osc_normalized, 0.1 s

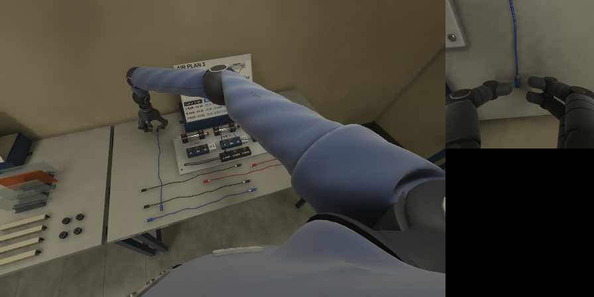R 954 151 23, 16 3 -99, 12 99 5, 25, tips 0 -24 159, 15 23 160, -15 23 160. Base. Head -16 53. Camera 131 -22 829, 57 -17 -80, -28 -96 0

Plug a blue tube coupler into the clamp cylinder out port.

[0.000, 0.000, 0.000, 0.000, 0.000, 0.000, 0.68, 0.000, 0.000, 0.000, 0.000, 0.000, 0.000, 0.000, 0.000, 0.000, 0.000, 0.000, 0.000, 0.000, 0.000]
